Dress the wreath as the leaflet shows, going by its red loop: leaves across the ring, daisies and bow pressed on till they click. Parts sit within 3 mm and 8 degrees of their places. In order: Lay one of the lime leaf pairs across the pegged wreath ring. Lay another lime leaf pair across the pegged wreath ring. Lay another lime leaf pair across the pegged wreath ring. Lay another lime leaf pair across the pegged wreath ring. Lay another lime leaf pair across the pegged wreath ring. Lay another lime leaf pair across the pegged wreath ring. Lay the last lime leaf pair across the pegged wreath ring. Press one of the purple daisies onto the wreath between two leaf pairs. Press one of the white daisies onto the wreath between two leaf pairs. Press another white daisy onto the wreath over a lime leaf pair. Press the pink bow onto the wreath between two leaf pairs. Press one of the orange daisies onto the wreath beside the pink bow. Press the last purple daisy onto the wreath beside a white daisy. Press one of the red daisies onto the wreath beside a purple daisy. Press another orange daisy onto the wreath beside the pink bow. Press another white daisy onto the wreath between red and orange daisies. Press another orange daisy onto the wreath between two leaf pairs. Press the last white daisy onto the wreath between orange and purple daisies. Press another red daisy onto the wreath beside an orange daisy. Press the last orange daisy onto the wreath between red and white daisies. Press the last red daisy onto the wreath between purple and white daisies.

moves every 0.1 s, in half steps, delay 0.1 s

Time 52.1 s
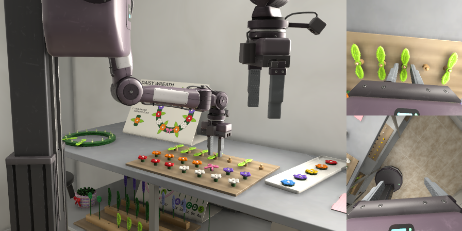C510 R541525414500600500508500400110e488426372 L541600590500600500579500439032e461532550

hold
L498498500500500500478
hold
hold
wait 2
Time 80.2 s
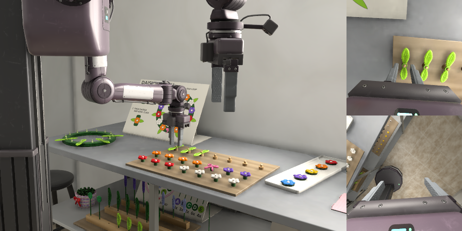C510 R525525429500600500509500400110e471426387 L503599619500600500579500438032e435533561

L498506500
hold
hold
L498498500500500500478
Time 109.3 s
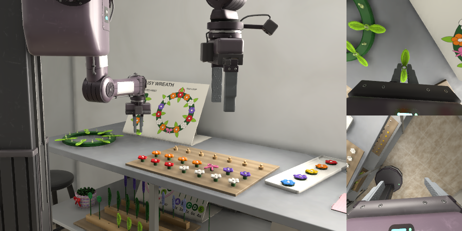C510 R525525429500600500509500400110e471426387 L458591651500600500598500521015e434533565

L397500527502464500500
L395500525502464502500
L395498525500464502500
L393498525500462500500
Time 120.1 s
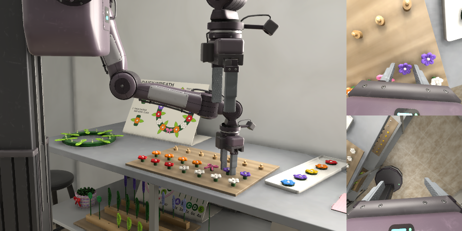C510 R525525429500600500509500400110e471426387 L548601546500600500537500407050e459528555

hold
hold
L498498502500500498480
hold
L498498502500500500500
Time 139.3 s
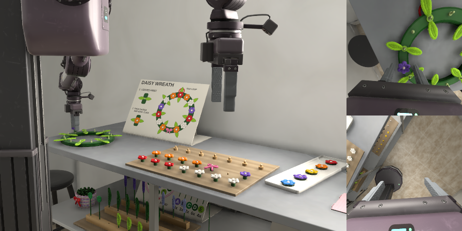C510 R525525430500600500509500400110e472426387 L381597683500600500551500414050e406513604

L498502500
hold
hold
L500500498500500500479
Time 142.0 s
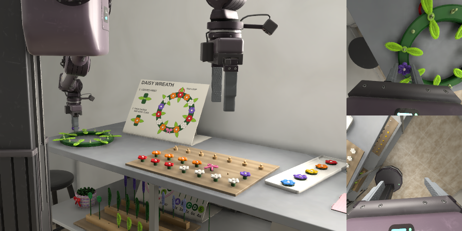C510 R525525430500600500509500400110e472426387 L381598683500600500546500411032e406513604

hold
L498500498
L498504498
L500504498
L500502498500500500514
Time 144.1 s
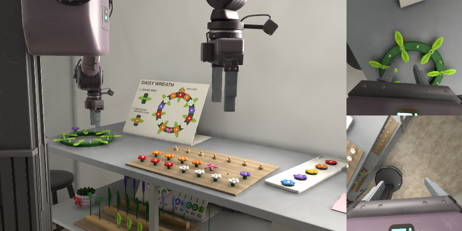C510 R525525430500600500509500400110e472426387 L409591678500600500557500418050e422525591

L601500467500486498500
L601500463500486498500
L599500459500486498500
L597500455498486500500
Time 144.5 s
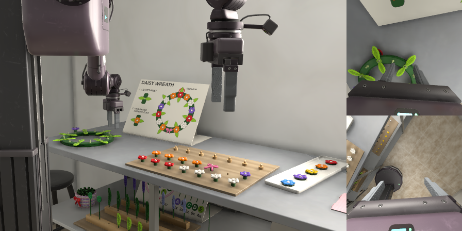C510 R525525430500600500509500400110e472426387 L435591669500600501566501425050e432530579

L596500451498488500500
L592500447500488498500
L590498443500486498500
L590498441500486500500
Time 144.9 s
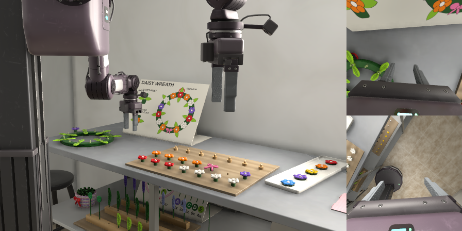C510 R525525430500600500509500400110e471426387 L456591658500600500574500432050e435532570

L586500437500488500500
L582500432500488498500
L578500430498486498500
L576500426498486500500
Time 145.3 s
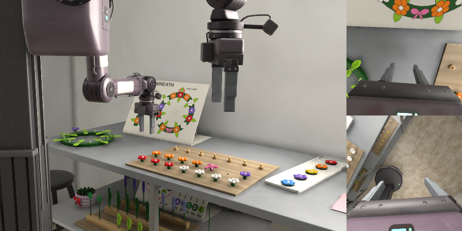C510 R525525429500600500509500400110e471426387 L475591643500600501580500440050e434533562

L572500422500486500500
L569500418500486500500
L565500414500488498500
L561500414500488498500
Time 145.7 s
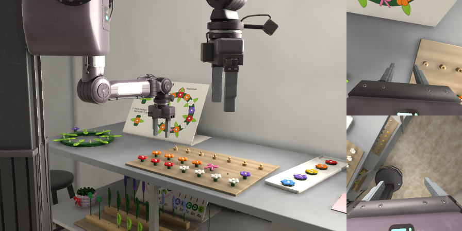C510 R525525429500600500509500400110e471426387 L489591628500600501586501448050e431533559

L559500412498486500500
L555500408498486500500
L549498405500488498500
L545498405500488498500
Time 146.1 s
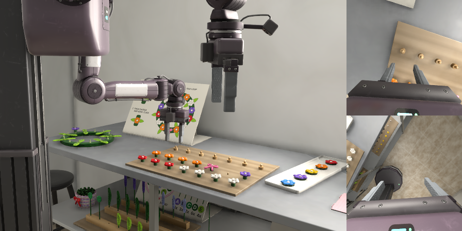C510 R525525429500600500509500400110e471426387 L504591605500600501591500458050e426532557

L541500403498486500500
L539500401498486500500
L537500399500488500500
L533500399500488498500
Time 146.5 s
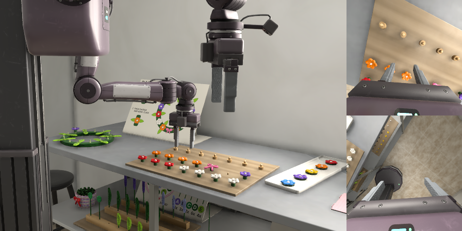C510 R525525429500600500509500400110e471426387 L513591583500600501595500468050e426532560

L527498399498486498500
L525498397498486500500
L523498395500488500500
L519500399500488500500
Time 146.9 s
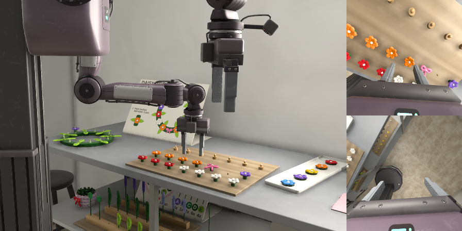C510 R525525429500600500509500400110e471426387 L519591560500600501598500478050e430533562

L513500414498488500500
L510498432498492498500
L505498454498494498500
L501498474
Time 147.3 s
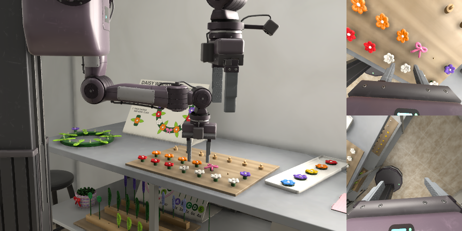C510 R525525429500600500509500400110e471426387 L522591542500600501599500485050e435533561

L500498490
hold
L498500502
hold
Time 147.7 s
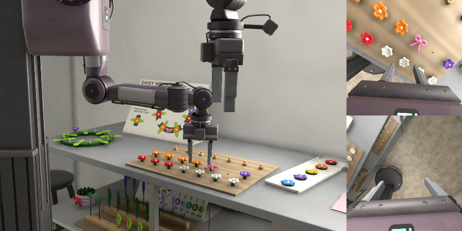C510 R525525429500600500509500400110e471426387 L523591539500600500599500486050e436533560

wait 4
L498500504
hold
hold
hold
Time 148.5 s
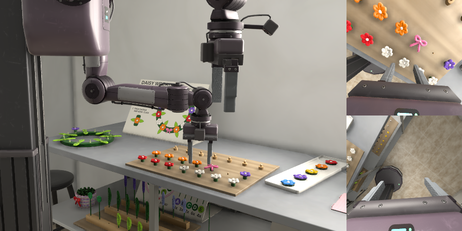C510 R525525429500600500509500400110e471426387 L523591540500600500599500486050e435533560

L498510502500494500500
L498522502500490500500
L498532502
L498534500500496500500
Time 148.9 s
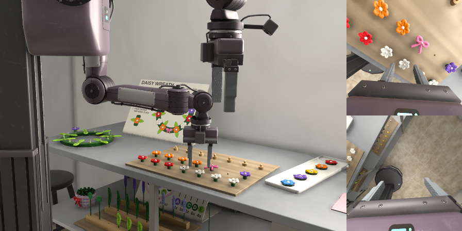C510 R525525429500600500509500400110e471426387 L523594540500600500600500491050e436533559

L498528500
L498520502
L498514502
L498508502
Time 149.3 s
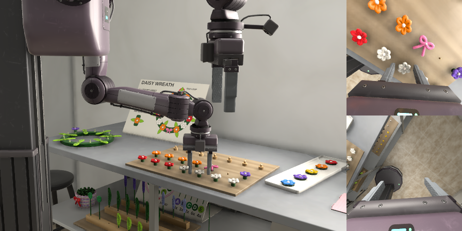C510 R525525429500600500509500400110e471426387 L523601540500600500600500492050e436532557

hold
hold
L498498500500500500479
hold
hold
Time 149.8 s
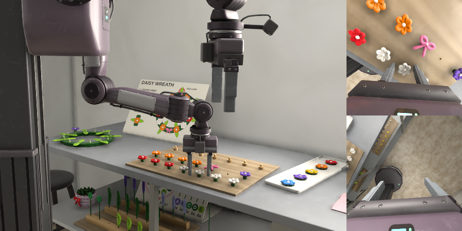C510 R525525429500600500509500400110e471426387 L523601540500600500600500492050e436532556

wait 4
L498498502500500500496
hold
hold
L498486502500500500504
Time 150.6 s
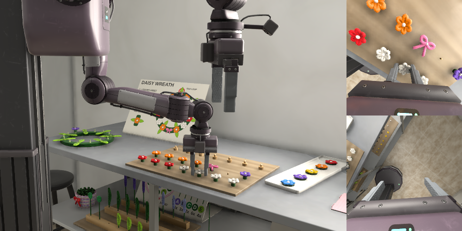C510 R525525429500600500509500400110e471426387 L523601540500600500600500492032e436532557

L498474502
L500464506
L498460512
L497466530
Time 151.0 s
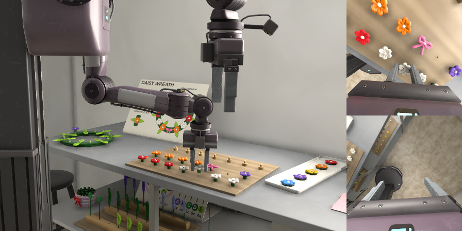C510 R525525429500600500509500400110e471426387 L523595540500600501600500492032e436533560

L496476550
L494488578
L489496598
L485500608500498500500
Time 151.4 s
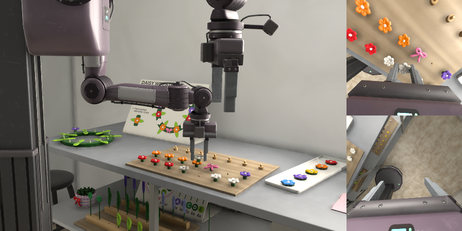C510 R525525429500600500509500400110e471426387 L522591554500600500600500492032e432533561

L483500608
L477498605
L473498605
L467500605500498500500
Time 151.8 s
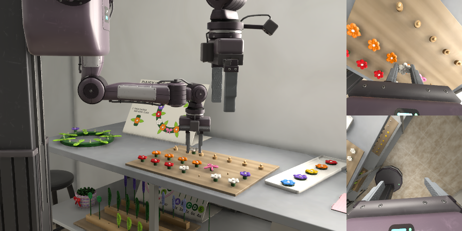C510 R525525429500600500509500400110e471426387 L518591577500600500600500493032e430533561

L461500603
L455500599
L451498597
L443498592502498500500
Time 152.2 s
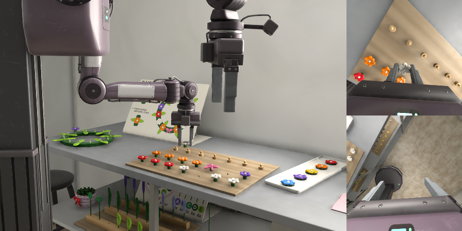C510 R525525429500600500509500400110e471426387 L511591597500600500600500493032e429533559

L437498588
L431500584500498500500
L426500580
L420500574
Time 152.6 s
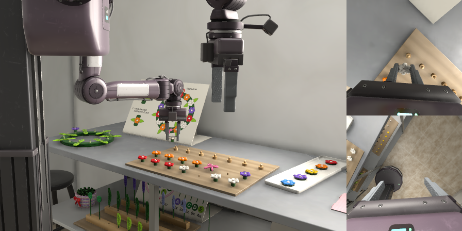C510 R525525429500600500509500400110e471426387 L498591616500600500600500494032e429533558

L418498570
L414500563502498500500
L408500559
L404500555
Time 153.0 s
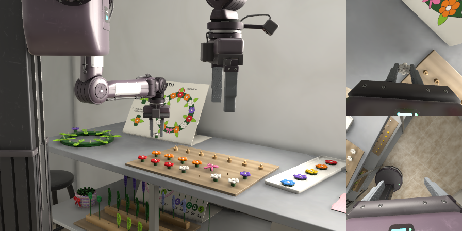C510 R525525429500600500509500400110e471426387 L478591633500600500600500495032e431532556

L402498551
L401498545500498500500
L399500541
L397500537
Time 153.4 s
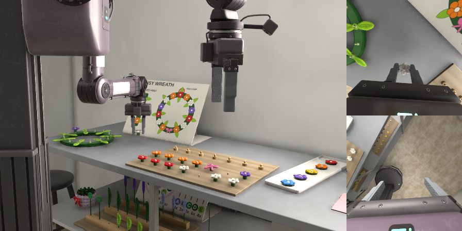C510 R525525429500600500509500400110e471426387 L456591644501600500600499496032e433533557

L397498535500498502500
L395500531
L395500529
L393500525
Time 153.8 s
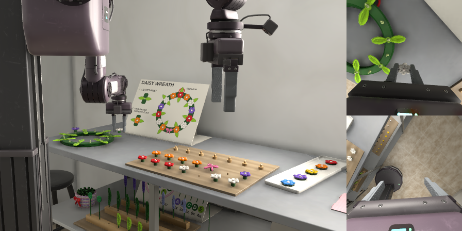C510 R525525429500600500509500400110e471426387 L434591652500600500600500497032e433533563

L393498523
L393498521500498500500
L393498521
L393500521
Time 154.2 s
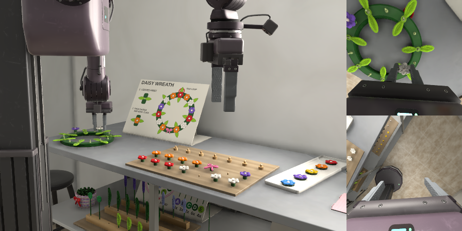C510 R525525429500600500509500400110e471426387 L411591657501600500600499498032e430532571

L393500519502498502500
L399498515
L412498513
L426498512
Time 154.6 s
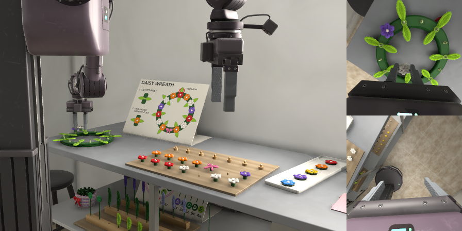C510 R525525430500600500509500400110e472426387 L391591661500600500600500498032e425530578

L438500508500498500500
L452500507
L464498505
L476498503
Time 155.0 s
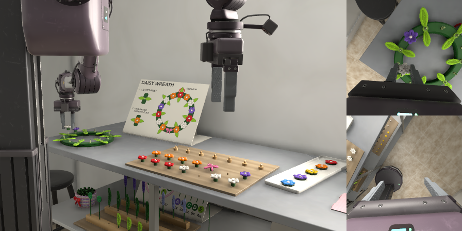C510 R525525430500600500509500400110e472426387 L376591663500600500600500499032e418527585

L486500500
L492498500
hold
hold
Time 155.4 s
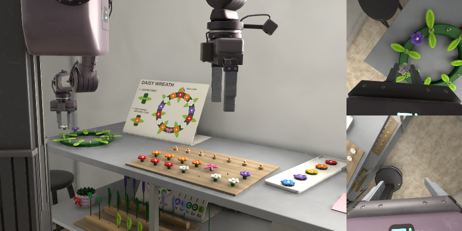C510 R525525430500600500509500400110e472426387 L373591664500600500600500499032e417527586

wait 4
L500500496
hold
L498500498
hold
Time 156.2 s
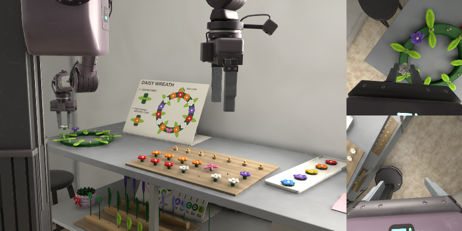C510 R525525430500600500509500400110e472426387 L374591663500600500600500499032e417527585

hold
L496506492500496500500
L496514486500494500500
L496518486500496500500
L496518490500498500500
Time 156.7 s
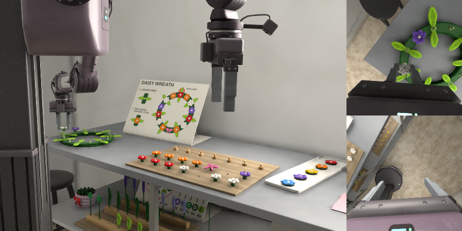C510 R525525430500600500509500400110e472426387 L373593662500600500600500502032e418527584

L496516496500498500500
L498512498
L498510500
L500512500
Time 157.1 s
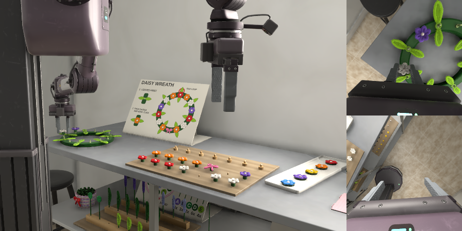C510 R525525430500600500509500400110e472426387 L373596661500600500600500503032e417527584

L500512500
L498516498
hold
hold
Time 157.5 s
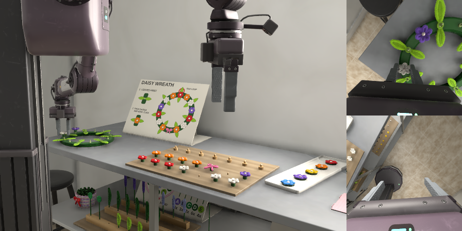C510 R525525429500600500509500400110e472426387 L373598661500600500600500503032e417527584

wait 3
L498500498
L498494498
L498494500
hold
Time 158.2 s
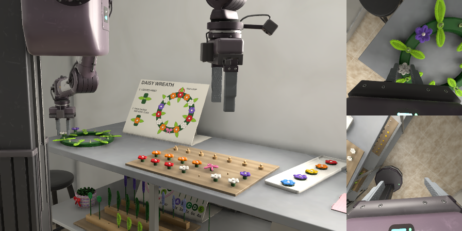C510 R525525430500600500509500400110e472426387 L373598661500600500600500503032e417527584

L498496500
hold
hold
hold
L498502500
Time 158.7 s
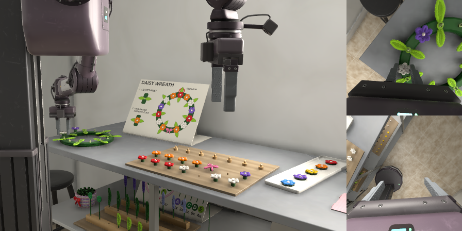C510 R525525430500600500509500400110e472426387 L373598661499600500600501503032e417527584

L498504500
L500504500
L500504498500500500514
L500504498500500500510
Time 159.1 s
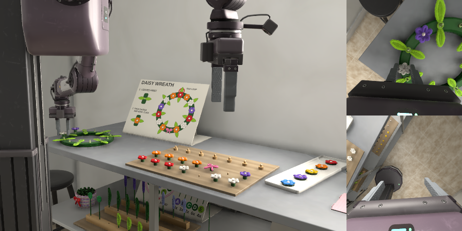C510 R525525429500600500509500400110e472426387 L373598661500600500600500503032e417527584

hold
hold
hold
hold
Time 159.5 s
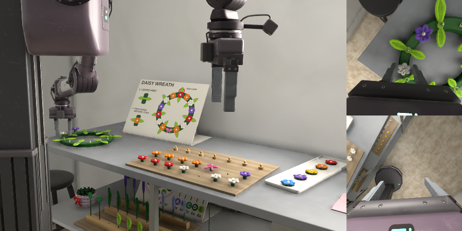C510 R525525430500600500509500400110e472426387 L373599661500600500600500503042e417527584

L498496500
L498482500
L498468500
L502468498
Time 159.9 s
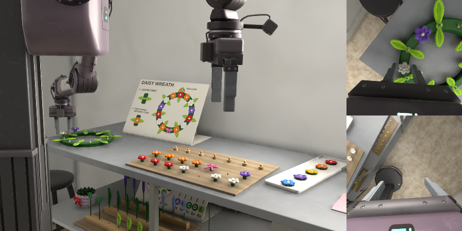C510 R525525430500600500509500400110e472426387 L373595661500600500600500503042e417527584

L506474498
L504484500
Le490498500
L498498500500502500508
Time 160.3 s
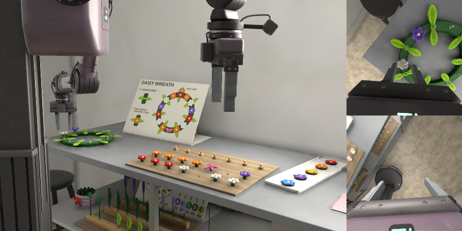C510 R525525429500600500509500400110e472426387 L374592661500600500600500503042e418528583

L516498500500504500500
L542496503500506500500
L572496506500510500500
L594498507500512500500
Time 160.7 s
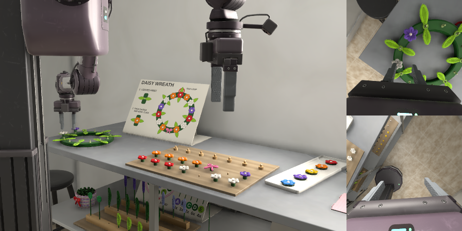C510 R525525430500600500509500400110e472426387 L383591662500600500600500498050e421529581

L606500503500514500500
L608500499500516498500
L606500497500516498500
L606500493500516498500
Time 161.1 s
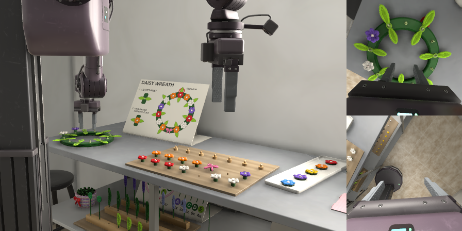C510 R525525430500600500509500400110e472426387 L404591662500600500599500488050e427531576

L606500487500516498500
L607500483500516500500
L605500477500514500500
L603500473500514498500
